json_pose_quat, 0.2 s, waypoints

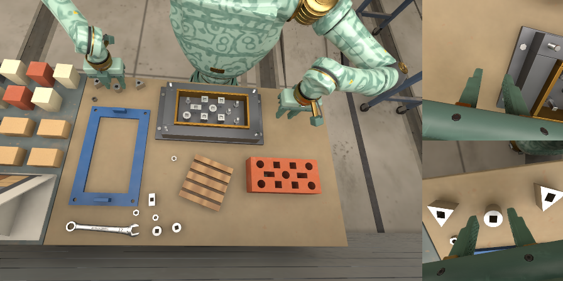R 319 -370 33, 0 0 -100, -23 97 0, 44. L 357 242 109, 1 0 -100, 12 -99 0, 31. Base. Camera 697 -24 691, -33 5 -94, -15 98 10
{"right": {"position": [0.319, -0.370, 0.033], "rotation": [0.001, 0.114, -0.993, 0.002], "gripper": 0.044}, "left": {"position": [0.357, 0.242, 0.109], "rotation": [0.000, 0.998, 0.062, 0.004], "gripper": 0.031}, "base": [0.000, 0.000, 0.000]}

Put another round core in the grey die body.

{"right": {"position": [0.319, -0.370, 0.024], "rotation": [0.000, 0.114, -0.993, 0.001]}, "left": {"rotation": [0.001, 0.998, 0.063, 0.003]}}
